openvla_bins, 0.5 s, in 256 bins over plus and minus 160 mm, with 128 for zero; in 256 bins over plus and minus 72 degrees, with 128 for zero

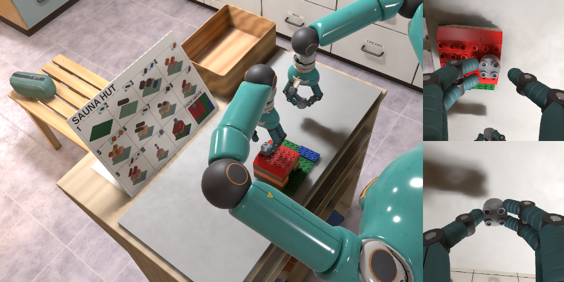R 275 -123 1302, 14 58 80, -88 -31 37, 22, tips 0 -20 145, 12 19 146, -12 19 146. L 142 1 1168, 13 60 79, -81 -39 43, 35, tips 0 26 145, 12 -26 147, -12 -26 146. Base. Camera 1951, -13 -59 -80

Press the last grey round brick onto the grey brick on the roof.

74 175 62 130 133 135 15 128 128 128 128 128 128 128 128 128 54 137 132 129 131 131 142 128 141 128 128 115 128 128 115 128 128 128 128
